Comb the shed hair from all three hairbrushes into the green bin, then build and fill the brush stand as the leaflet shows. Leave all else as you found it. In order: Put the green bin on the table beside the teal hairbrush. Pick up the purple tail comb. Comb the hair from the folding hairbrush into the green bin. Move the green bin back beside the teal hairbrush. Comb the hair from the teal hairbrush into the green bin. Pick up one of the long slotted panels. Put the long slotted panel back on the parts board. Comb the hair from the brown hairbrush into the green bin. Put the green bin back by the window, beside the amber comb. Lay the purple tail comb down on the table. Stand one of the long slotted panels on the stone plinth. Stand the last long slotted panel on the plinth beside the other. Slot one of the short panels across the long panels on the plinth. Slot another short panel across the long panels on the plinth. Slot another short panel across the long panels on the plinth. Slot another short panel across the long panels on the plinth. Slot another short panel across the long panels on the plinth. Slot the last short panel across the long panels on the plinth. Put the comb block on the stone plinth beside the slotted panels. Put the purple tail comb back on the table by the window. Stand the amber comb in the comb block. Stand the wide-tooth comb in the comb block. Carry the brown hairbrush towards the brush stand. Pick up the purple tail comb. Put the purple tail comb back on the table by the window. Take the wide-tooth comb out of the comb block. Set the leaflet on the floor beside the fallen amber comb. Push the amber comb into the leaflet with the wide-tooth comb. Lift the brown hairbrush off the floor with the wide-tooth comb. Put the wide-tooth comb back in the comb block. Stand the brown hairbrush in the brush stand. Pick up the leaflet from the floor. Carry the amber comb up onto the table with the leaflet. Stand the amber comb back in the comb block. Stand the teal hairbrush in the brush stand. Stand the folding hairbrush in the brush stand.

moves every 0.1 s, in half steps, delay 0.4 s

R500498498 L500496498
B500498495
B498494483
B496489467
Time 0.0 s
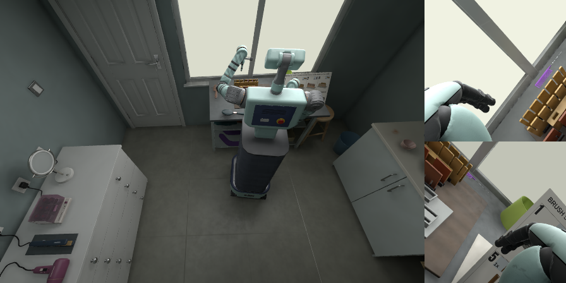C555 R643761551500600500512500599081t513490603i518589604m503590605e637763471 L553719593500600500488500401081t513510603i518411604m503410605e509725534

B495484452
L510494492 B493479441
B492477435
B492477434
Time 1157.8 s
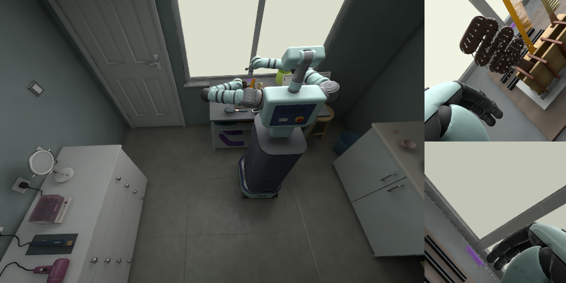C555 R575733592506599512496488599029t512519604i517560606m504560605e643687534 L543766554495600495497495400037t513486604i518436606m504436605e482705491

L506548488504498504500
L500530494
L498516496
hold
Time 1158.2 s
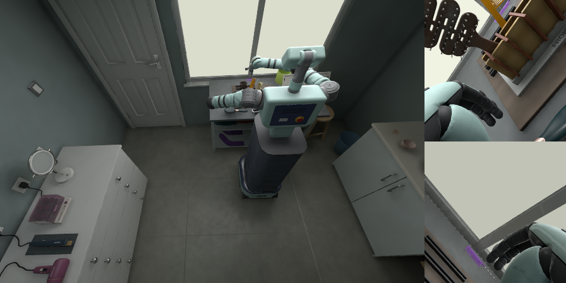C555 R575733592506599512496488599029t512519604i517560606m504560605e643687534 L549784548486599498504499400037t513486604i518436606m504436605e491723491

hold
hold
L500502498
L500510498
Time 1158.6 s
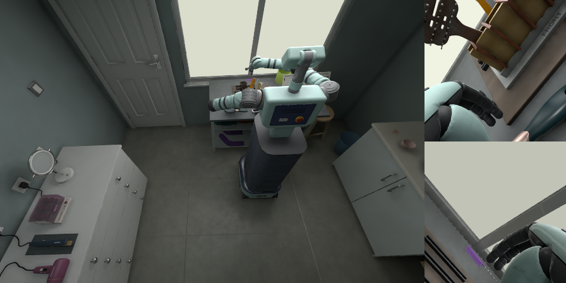C555 R575733592506599512496488599029t512519604i517560606m504560605e643687534 L548791547485599499505500400037t513486604i518436606m504436605e493728489

L498518498
L496526498
L496528496
L498526498
L498524498
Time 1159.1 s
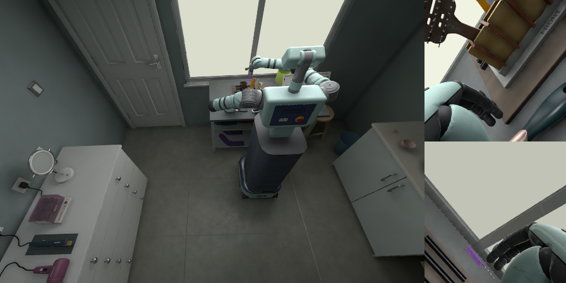C555 R575733592506599512496488599029t512519604i517560606m504560605e643687534 L548792547485599499505500400037t513486604i518436606m504436605e493728489

L498522498
L500518498
L502514498
L502510498e504500504
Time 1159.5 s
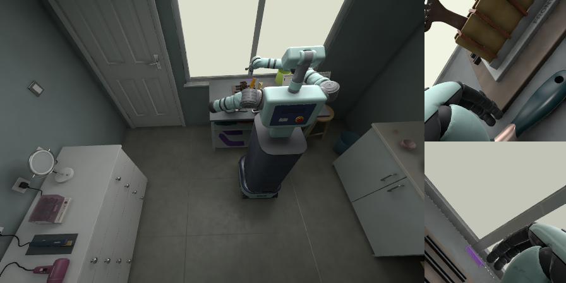C555 R575733592506599512496488599029t512519604i517560606m504560605e643687534 L547799547485599499505500400037t513486604i518436606m504436605e494731488

L502506498
hold
hold
hold
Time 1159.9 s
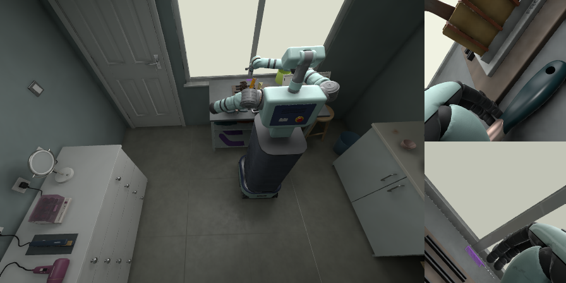C555 R575733592506599512496488599029t512519604i517560606m504560605e643687534 L547804547485599499505500400037t513486604i518436606m504436605e496732487

L500498498t500497500i501503500m500503500
L500492498t500498500i500502500m500501500
L502486498t500494499i500505499m500502499
L502480498t500490498i500507498m500503499
L502480498t500490498i500507499m500504499
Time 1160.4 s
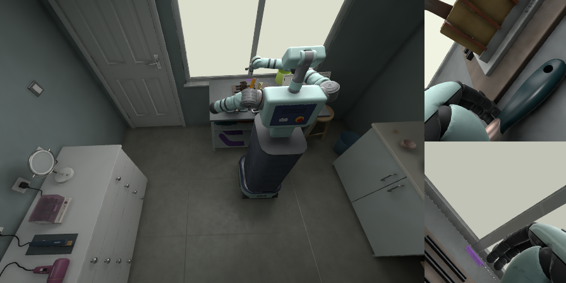C555 R575733592506599512496488599029t512519604i517560606m504560605e643687534 L547804547485599500505500400037t513486604i517436605m504436605e496732487

L502486498t500502501i500498501m500499501
L502492498t500501501i500499501m500500501
Lt500505502i500497501m500500501
hold
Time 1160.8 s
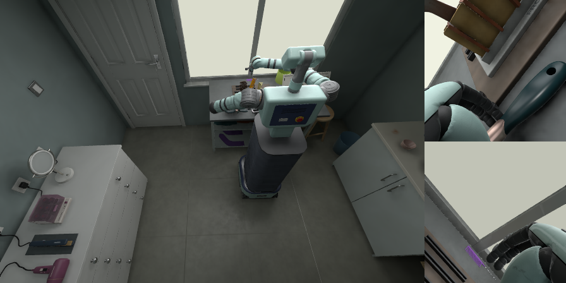C555 R575733592506599512496488599029t512519604i517560606m504560605e643687534 L547802547485599499505500400028t513480604i518441605m504438605e495731487

Lt500502500m500501500
Lt500496500i500503500m500503500
L502496498t500493500i500506500m500506500
Lt500494500i500506500
Lt500495500i500506500m500506500
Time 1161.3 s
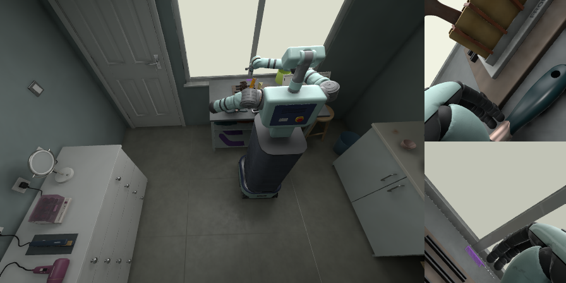C555 R575733592506599512496488599029t512519604i517560606m504560605e643687534 L547801547485599499505500400028t513481605i518441606m504440606e495731487

Lt500499500i500502500m500506500
Lm500506500
Lt500494499i500504499m500501499
Lt501488497i500507498m500501498
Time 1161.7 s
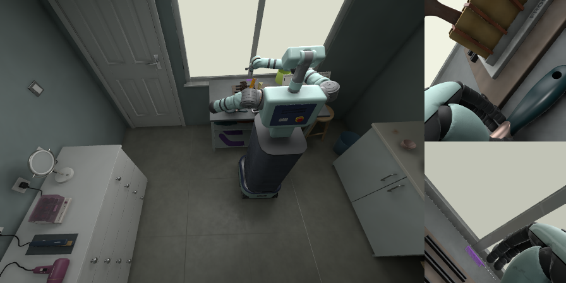C555 R575733592506599512496488599029t512519604i517560606m504560605e643687534 L547801547485599499505500400017t513475605i518446606m504445606e495731487

Lt501483495i499510497m500503498
Lm500504498
Li499511497m500506498
hold
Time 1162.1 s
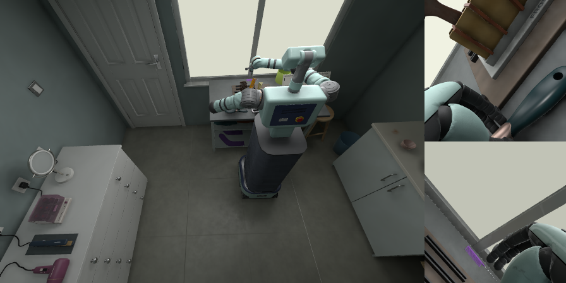C555 R575733592506599512496488599029t512519604i517560606m504560605e643687534 L547801547485599499505500400016t513476605i518447606m504448606e495731487

Lt502485495i500511496
hold
hold
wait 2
L502492498
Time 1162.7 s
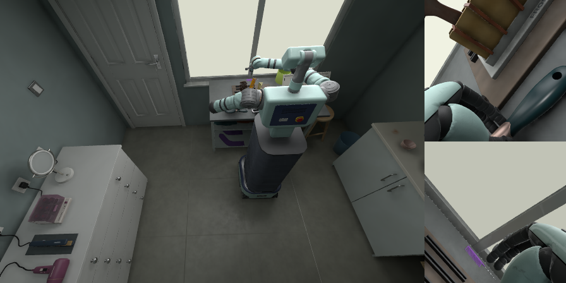C555 R575733592506599512496488599029t512519604i517560606m504560605e643687534 L547801547485599499505500400014t512474605i517448606m503448605e495731487

L502486498
L502476498
L502466498
L502454498
L502448500e486478510
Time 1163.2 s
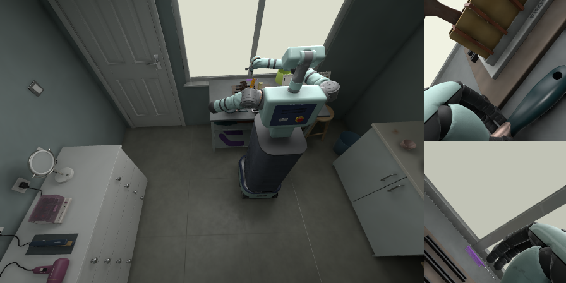C555 R575733592506599512496488599029t512519604i517560606m504560605e643687534 L547800547485599499505500400014t513474605i518448605m503448605e495731487

L502448500e488476510
L500452498e490480506
L502464498e494486504
L502478498e496492504
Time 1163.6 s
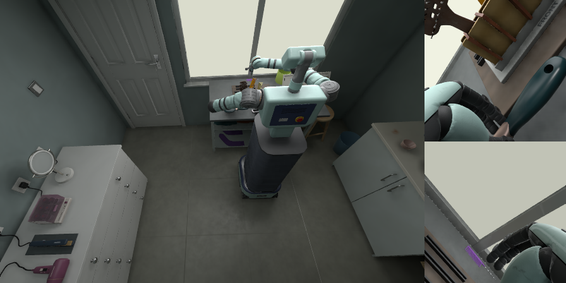C555 R575733592506599512496488599029t512519604i517560606m504560605e643687534 L547794547485599499505500400013t513474605i518448605m503448605e493728487

L502486498
hold
hold
hold
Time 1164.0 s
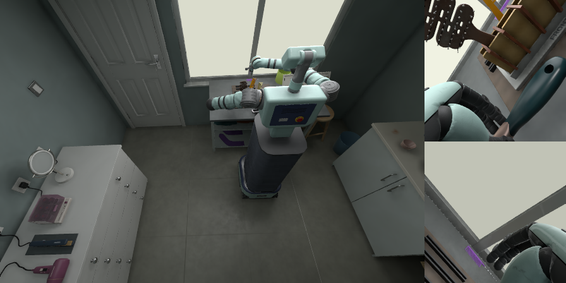C555 R575733592506599512496488599029t512519604i517560606m504560605e643687534 L547785547485599499505500400013t513474605i518448605m503448605e490724489

L502504500500500504500
L504512500496500508500
L506524500494498514500
L508534500492498520500
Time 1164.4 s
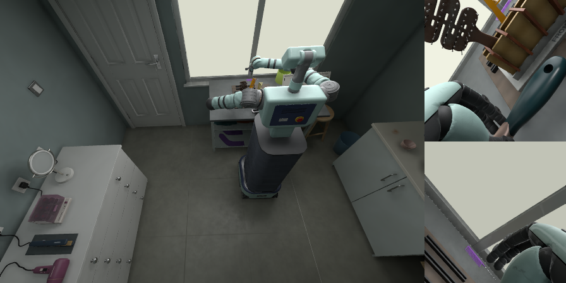C555 R575733592506599512496488599029t512519604i517560606m504560605e643687534 L547783547485599499505500400013t513474605i518448605m503448605e490724489

L508538500490500522500
L508536502490500522500
L508532500494500518500
L506526498496500512500
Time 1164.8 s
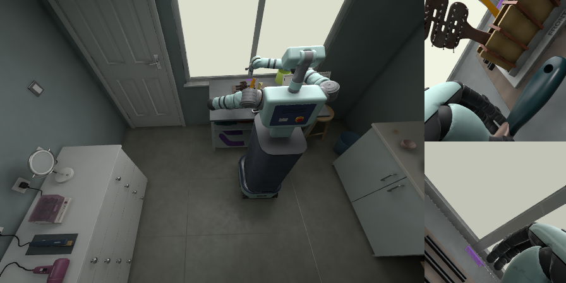C555 R575733592506599512496488599029t512519604i517560606m504560605e643687534 L547787547479598496506497400013t513474605i518448605m503448605e493727491

L504520498
L502514498500500502500e506500508
L502508498
L502504500
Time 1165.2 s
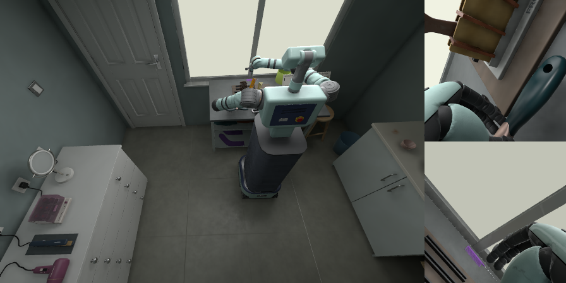C555 R575733592506599512496488599029t512519604i517560606m504560605e643687534 L548796548465593489507491401013t513474605i518448605m503448605e501733494

hold
hold
hold
Lt501492498i500505499m500502499
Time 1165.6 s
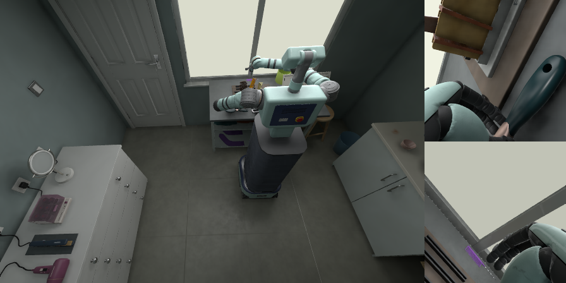C555 R575733592506599512496488599029t512519604i517560606m504560605e643687534 L548800548462592488507491401013t513474605i518448605m503449605e503734495

Lt499500500i500501500m500501500
Lt500501500i500499500m500499500
Lt500502500i500499500m500498500
Lt500502500i500498500m500497500
Lt500502500i500497500m500496500
